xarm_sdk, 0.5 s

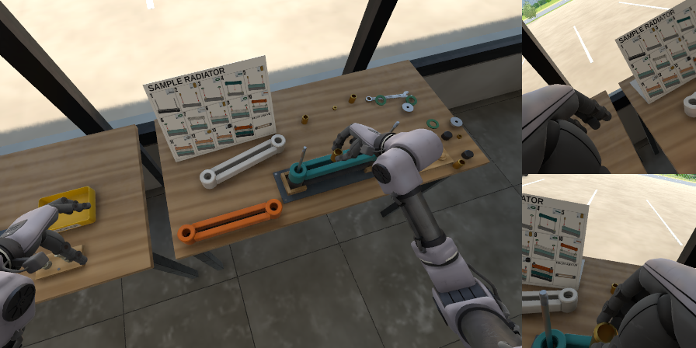R 506 -335 260, 11 39 -91, 97 -26 0, 17, tips 15 27 125, 22 59 126, 5 60 126, -12 42 56, -28 39 51. L 450 311 336, 0 -20 -98, -100 0 0, 96, tips 15 12 123, 26 -105 124, 5 -106 125, -16 -106 122, -40 -102 103. Base. Head -17 64. Camera 219 -18 873, 42 -13 -90, -30 -96 0
right.set_servo_cartesian([506.1, -335.3, 259.7, 179.8, -24.0, 74.9])
right.set_gripper_position(153)
right.move_thumb(15.5, 27.1, 124.6)
right.move_index(21.5, 59.2, 125.6)
right.move_middle(5.0, 59.6, 125.7)
right.move_ring(-11.7, 42.3, 56.1)
right.move_little(-27.6, 39.5, 51.2)
left.set_servo_cartesian([449.6, 310.5, 335.6, -179.9, -11.3, -89.9])
left.set_gripper_position(850)
left.move_thumb(15.0, 12.0, 123.1)
left.move_index(25.9, -105.4, 124.4)
left.move_middle(5.0, -106.2, 125.3)
left.move_ring(-16.1, -106.3, 121.7)
left.move_little(-39.7, -102.0, 103.2)
base.move(0.0, 0.0, 0.0)
head.move(-17.2, 64.2)

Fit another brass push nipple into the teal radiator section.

right.set_servo_cartesian([522.8, -277.9, 305.1, 179.9, -24.1, 75.1])
right.set_gripper_position(23)
right.move_thumb(16.5, 43.0, 120.5)
right.move_index(20.5, 52.5, 123.5)
right.move_middle(5.0, 50.9, 121.6)
right.move_ring(-11.5, 41.5, 56.7)
right.move_little(-27.2, 38.7, 51.8)
left.set_servo_cartesian([449.8, 310.7, 335.7, -179.9, -11.4, -89.9])
base.move(0.0, 0.1, 0.0)
head.move(-17.1, 64.2)
